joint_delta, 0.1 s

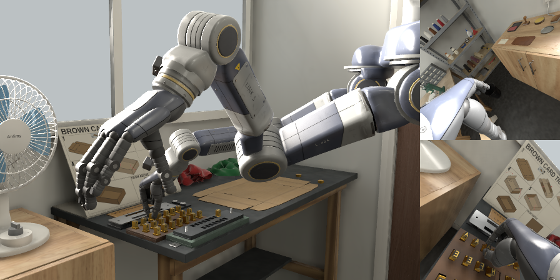R joints 11 64 -73 53 22 -76 77, 668 -127 41, 2 -1 -100, 84 -54 2, 0, tips 15 35 124, 16 56 125, 6 43 72, -10 40 65, -21 39 58. L joints -4 70 48 90 -47 -95 -22, 522 457 263, 0 0 -100, -77 -64 0, 96, tips 15 12 123, 21 -106 124, 4 -106 125, -13 -107 122, -28 -104 102. Torso joints 570. Base. Camera 337 976 406, 15 -98 -13, -99 -15 1

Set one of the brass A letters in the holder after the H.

R519506506546502464495501t501511496i501491497m501500497r500500497l501500498
